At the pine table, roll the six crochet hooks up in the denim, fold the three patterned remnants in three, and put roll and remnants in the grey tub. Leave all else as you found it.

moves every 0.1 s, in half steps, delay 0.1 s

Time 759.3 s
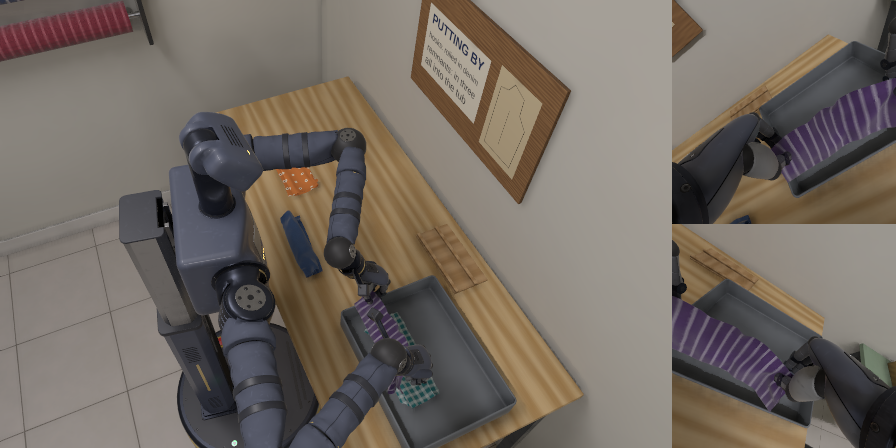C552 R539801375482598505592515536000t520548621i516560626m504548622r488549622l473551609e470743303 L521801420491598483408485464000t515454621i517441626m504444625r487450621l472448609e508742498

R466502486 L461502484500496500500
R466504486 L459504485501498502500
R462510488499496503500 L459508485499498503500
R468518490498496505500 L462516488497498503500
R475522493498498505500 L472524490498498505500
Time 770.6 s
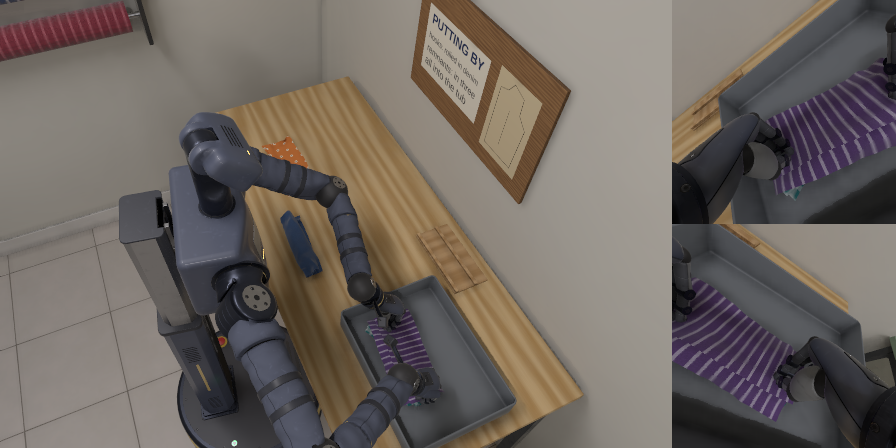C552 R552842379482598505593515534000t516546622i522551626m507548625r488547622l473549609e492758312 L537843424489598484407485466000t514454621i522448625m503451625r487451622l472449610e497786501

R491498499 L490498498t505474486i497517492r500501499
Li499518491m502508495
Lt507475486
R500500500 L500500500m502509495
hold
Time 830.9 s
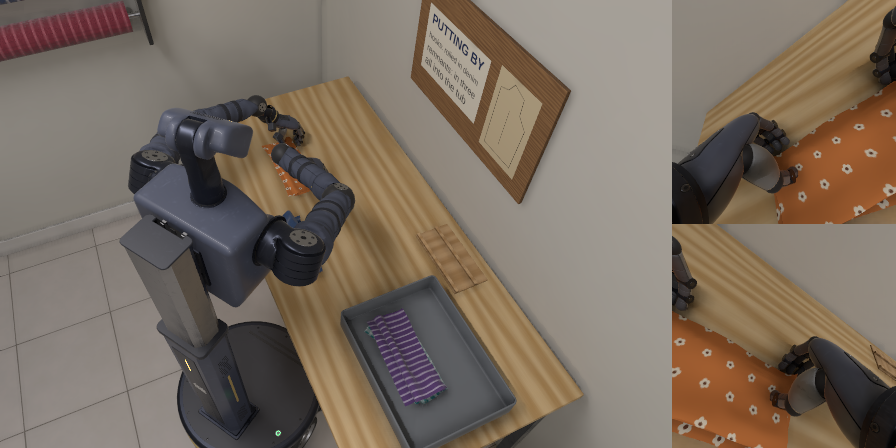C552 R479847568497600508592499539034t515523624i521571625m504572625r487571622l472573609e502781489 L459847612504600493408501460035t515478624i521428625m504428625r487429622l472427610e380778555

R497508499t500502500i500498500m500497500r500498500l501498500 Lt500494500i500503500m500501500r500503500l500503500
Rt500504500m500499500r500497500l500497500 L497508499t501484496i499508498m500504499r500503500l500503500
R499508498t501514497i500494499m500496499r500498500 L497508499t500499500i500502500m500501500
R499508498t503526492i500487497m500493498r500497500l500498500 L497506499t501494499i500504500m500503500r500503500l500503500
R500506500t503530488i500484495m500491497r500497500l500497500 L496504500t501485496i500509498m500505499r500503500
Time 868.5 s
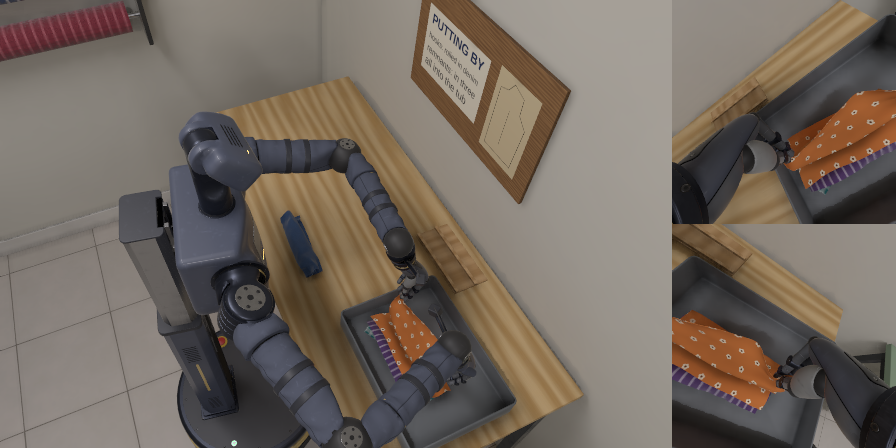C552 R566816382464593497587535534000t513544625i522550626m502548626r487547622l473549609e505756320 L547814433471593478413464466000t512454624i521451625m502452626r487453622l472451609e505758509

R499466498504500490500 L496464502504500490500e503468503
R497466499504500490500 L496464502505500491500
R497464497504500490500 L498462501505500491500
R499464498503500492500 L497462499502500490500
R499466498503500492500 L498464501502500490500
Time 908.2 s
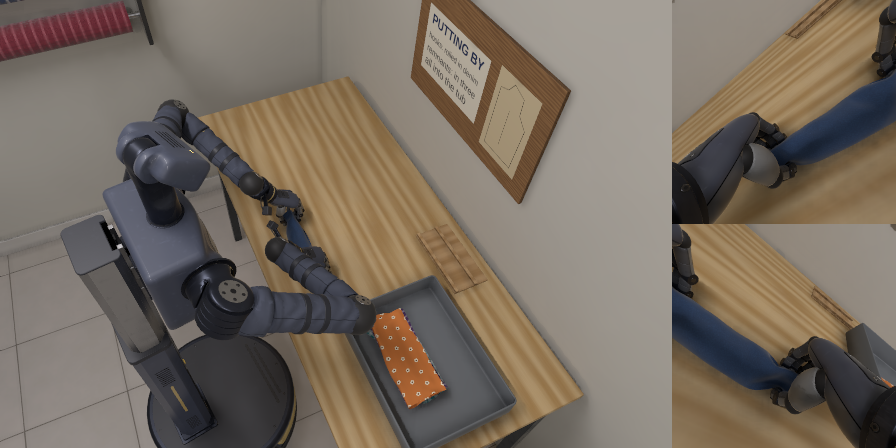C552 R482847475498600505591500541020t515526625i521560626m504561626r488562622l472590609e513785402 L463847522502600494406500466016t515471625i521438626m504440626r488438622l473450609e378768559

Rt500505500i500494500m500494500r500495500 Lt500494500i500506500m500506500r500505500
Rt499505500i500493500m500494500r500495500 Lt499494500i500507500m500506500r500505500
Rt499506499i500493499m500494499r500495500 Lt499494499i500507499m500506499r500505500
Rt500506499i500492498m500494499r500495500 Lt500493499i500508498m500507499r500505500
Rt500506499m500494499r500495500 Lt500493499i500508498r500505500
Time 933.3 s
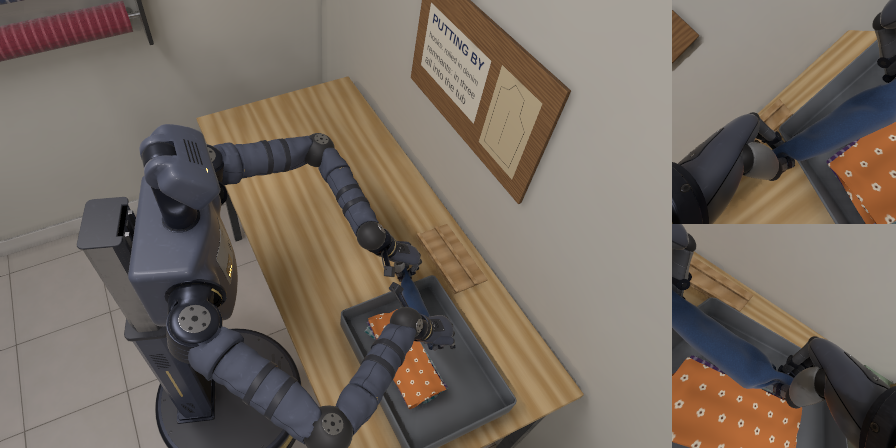C552 R564818402498600505595500532001t514534625i521550626m501550626r488547622l472588610e496758326 L550818449501600494403500475000t516463625i521448626m506450626r488453622l473452609e488763517

R557504455500492500500 L540504451499492498500e524498434
R552506459500492500500 L539504453502492499500
R547506463502492499500 L534504457502492499500
R541506470499492498500 L528508464499490498500
R535506475499492498500 L524510470499492498500
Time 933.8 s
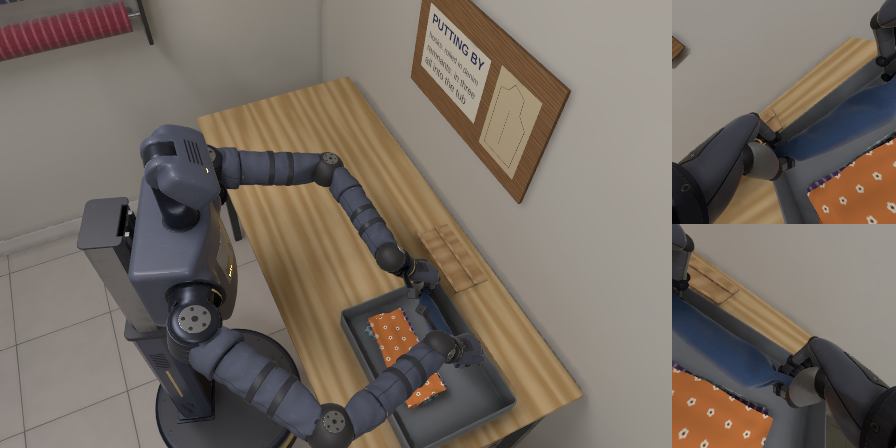C552 R580820390497600505592500540001t514534625i521550626m501550626r488547622l472588610e497759328 L562820435502600495406500467000t516463625i521448626m506450626r488453622l473452609e494764496

R524512484500494500500e505502511 L518512480499494498500
R517518489 L514514488
R514522492499498498500 L510522492500498500500
R510528494 L508528494
R505526496 L505526496
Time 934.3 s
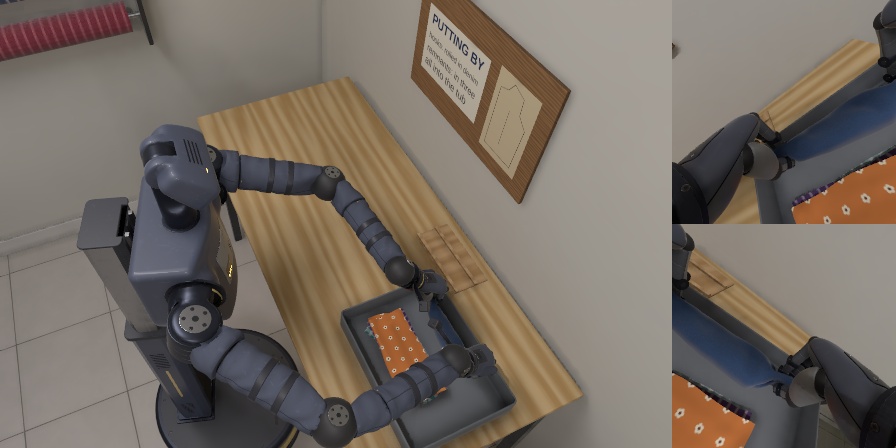C552 R586824386498600505590500544001t515534625i521550626m501550626r488547622l472588610e499760331 L566824430502600495407500463000t515463625i521448626m506450626r488453622l473452609e495766490

R501518497 L504518498
R500508500 L500508500
R500502500 L498502501
hold
hold
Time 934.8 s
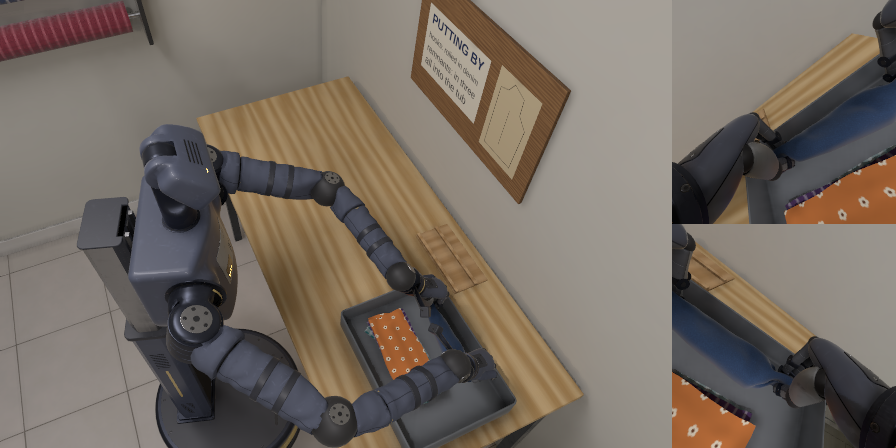C552 R587828385498600505590500544001t515534625i521550626m501550626r488547622l472588610e499763333 L567828430502600495407500463000t515463625i521448626m506450626r488453622l473452609e494768488

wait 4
R499498498
hold
hold
hold
R501508502 L500508500
R501518502 L503518501
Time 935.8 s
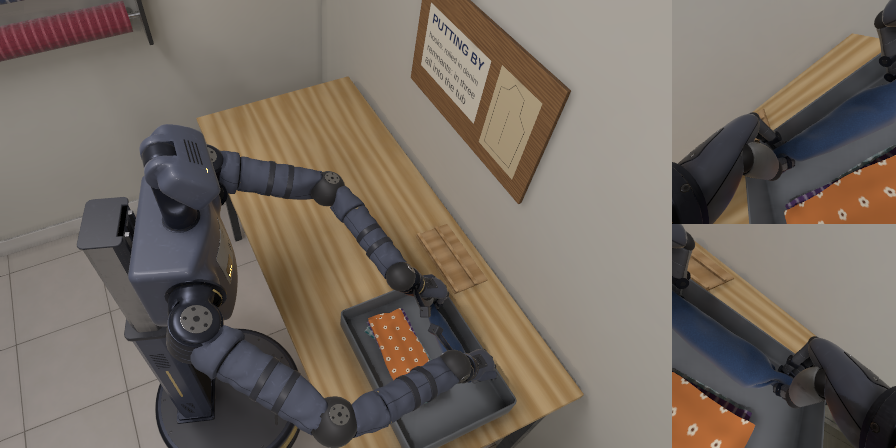C552 R587828385498600505590500544001t515534625i521550626m501550626r488547622l472588610e499763333 L567828430502600495407500463000t515463625i521448626m506450626r488453622l473452609e494768488

R503528501 L503528501
R503534501 L503534501
R501534502 L503534501e496510491
R503528501 L503530501
R501526502 L501524502
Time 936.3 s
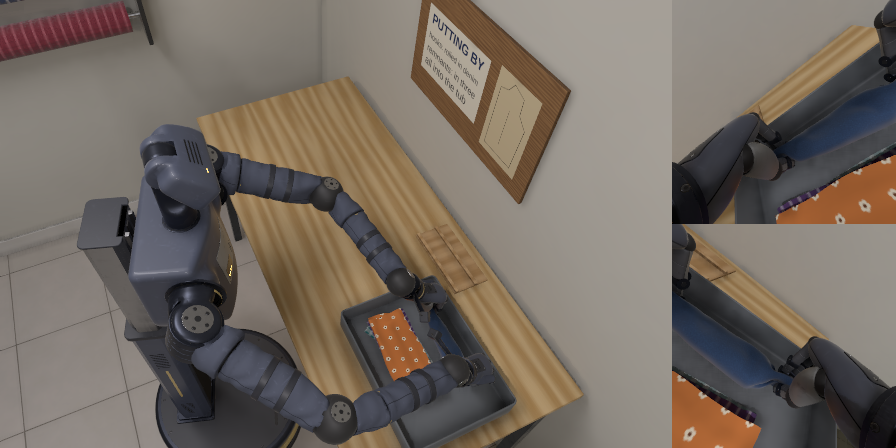C552 R587836385498600505590500544001t515534625i521550626m501550626r488547622l472588610e499767335 L568836430502600495407500463000t515463625i521448626m506450626r488453622l473452609e493771486

R500524500 L498524501
R500520500 L500522500
R500518500 L500520500
R500516500 L498516501
R498514501 L498512501
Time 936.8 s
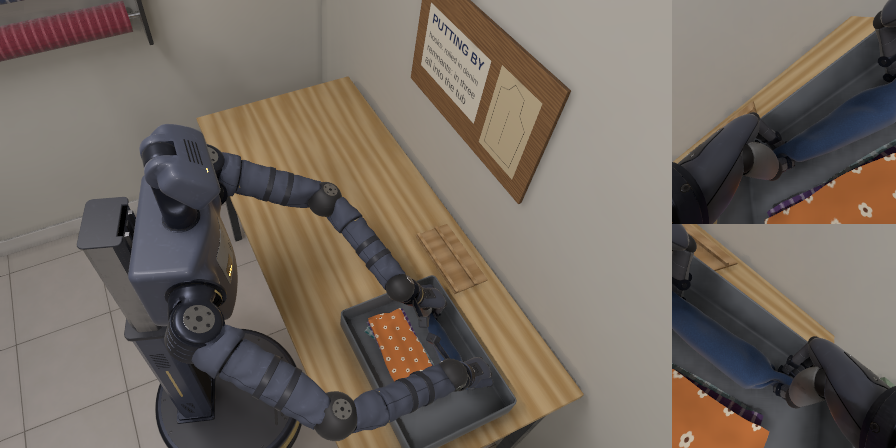C552 R587842385498600505590500544001t515534625i521550626m501550626r488547622l472588610e499770338 L568842430502600495407500463000t515463625i521448626m506450626r488453622l473452609e492774484

R498510501 L500510500
R500506500 L500506500
hold
hold
hold
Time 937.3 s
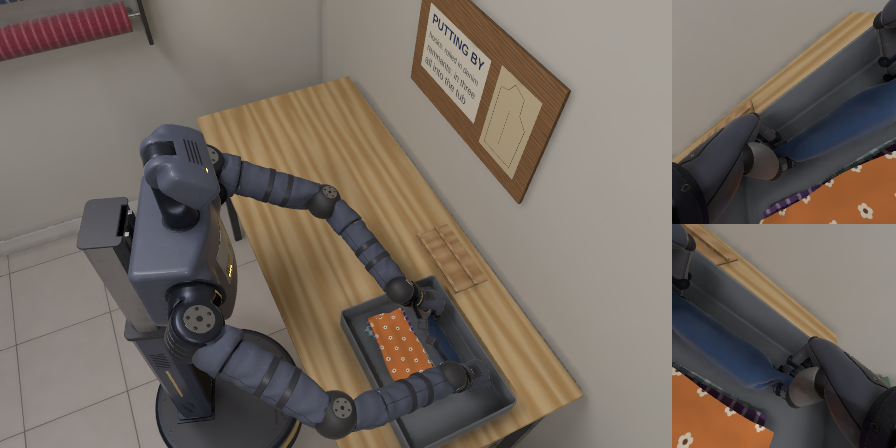C552 R587844386498600505590500544001t515534625i521550626m501550626r488547622l472588610e499772339 L568844430502600495407500463000t515463625i521448626m506450626r488453622l473452609e492775483

Rt504533485i498481491m503490495r499502500l499500500 Lt504466483i498519491m499510494r500499500l499498500
Rt503522492i499490496m503495497r499505500l500488502 Lt502478491i499511495m499505496r500496500l499496500
R500498500t501501498i500509500m501509499r498516500l501483500 L500498500t500500498i499493499m498490499r499483502l499485500
R500496500t500503500i500506500m501505499r499508500l501478499 Lt499500500i499496500m498495499r500492500l501494500
Rt500493500i500517500m501514499r500511501l501492497 Lt499510500i500488499m498487499r500487500l501488500
Rt500482501i500522498m502516500r501514500l500507498 Lt499520500i500482499m499485500r501489499l500485500
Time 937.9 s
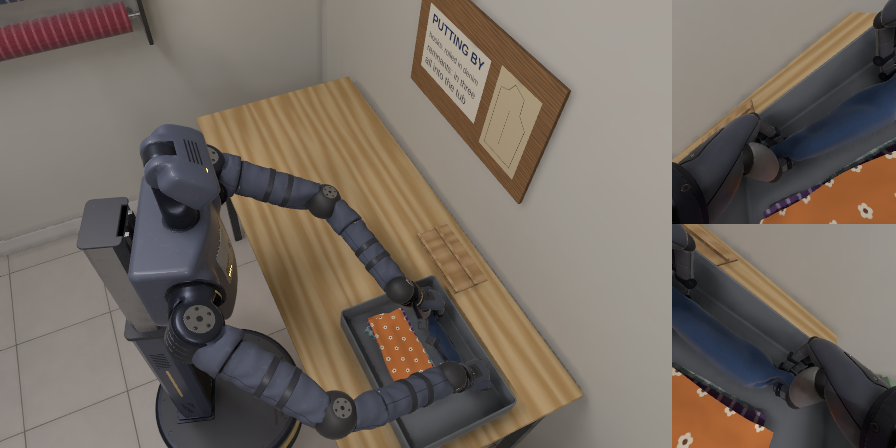C552 R588844386498600505590500544006t515536624i521556626m503556625r486558622l472568611e499771339 L568844430502600495407500463004t515462624i521443626m505443625r487441623l472441609e492775483

Rt500484500i500515499m501515500r501510500l500511499 Lt500516500i500485499m500485500l500486500
Rt500492500i500506500r501510499 Lt500509500i500492500r500491499l500490500
Ri500499501 Lm500497500
Rr500504500
hold
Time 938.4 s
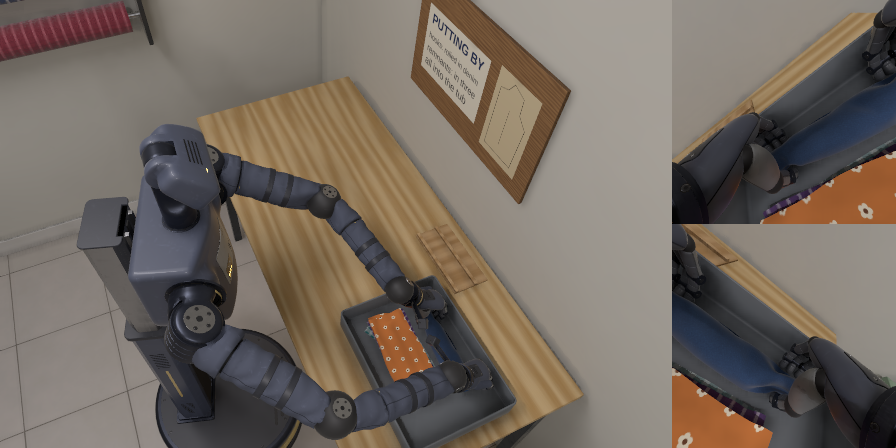C552 R588844386498600505590500544039t515520625i521574625m504574625r488573621l472575609e499771339 L568844430502600495407500463039t515480624i521426625m504426625r488427621l472424610e492775483

hold
R501500497 L497498503
R501498493 L497496508
R504496490 L496496512
R505494487 L493496514
R506492484 L492494516
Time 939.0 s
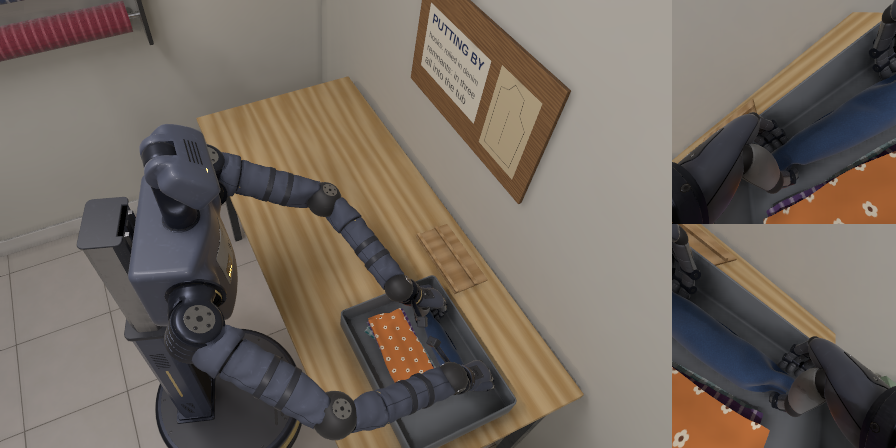C552 R588844384498600505590500544039t515520625i521573626m504574625r487574622l472575609e499771338 L567844431502600495407500463039t515480624i521426625m504426625r488426621l472424610e492775485

R506490482 L492490516
R506486484 L494486516
R506482489 L495482513
R505476491e504484494 L498476510e505482517
R502472495e502480490 L498470505
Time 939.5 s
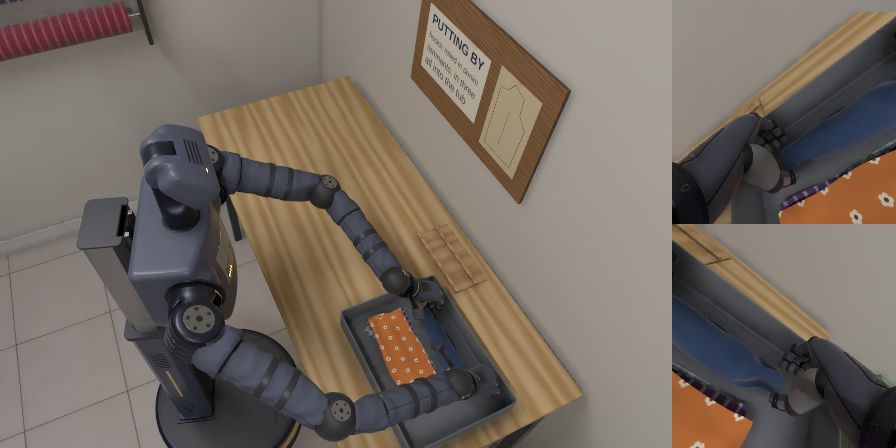C552 R590841380498600505590500544039t515520625i521573626m504574625r487574622l472575609e499770337 L565841436502600495407500463039t515480624i521426625m504426625r488426621l472424610e492774491

R501464497e502478488 L497464503
R499456498 L498456501
R500448500 L500448500
R498446501 L500446500
R500450500 L500452500
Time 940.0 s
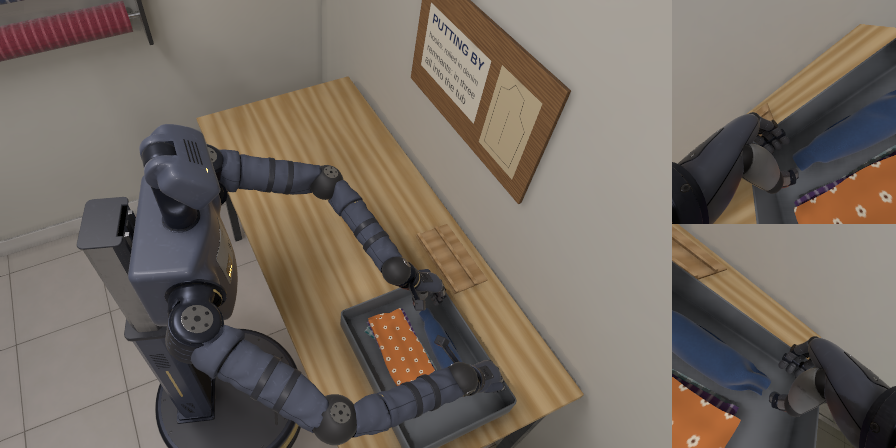C552 R590830379498600505590500544039t515520625i521573626m504574625r487574622l472575609e499764334 L565830436502600494407500463039t515480624i521426625m504426625r488426621l472424610e493768495

R500462500 L500464500
R500480500 L500480500
hold
hold
hold
R494488496t500492500i500508500m500508500r500508500l501506500 L493488505t500508500i500492500m500492500r500491500l500492500
